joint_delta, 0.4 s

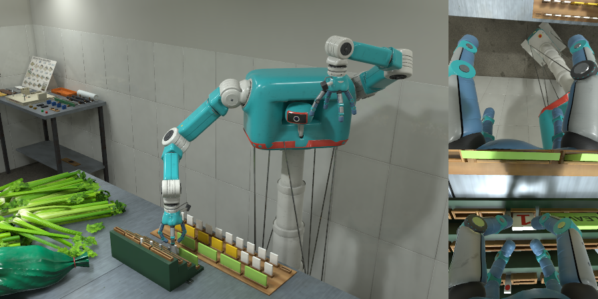R joints -15 47 -1 92 47 -73 0, 262 -543 77, 7 -1 -100, 100 -5 7, 35, tips 0 -27 122, 23 0 123, 0 22 123, -25 0 122. L joints 114 27 -69 73 -67 103 -15, 419 -2 621, 0 0 -100, 0 -100 0, 126, tips 0 73 123, 73 0 123, 0 -73 123, -73 0 123. Torso joints 658. Base. Camera 1857 -574 1063, -92 13 -36, 14 99 1

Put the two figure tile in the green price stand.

R465502497652478415608503t500501501i502500500m500504500r499500501 B500500500
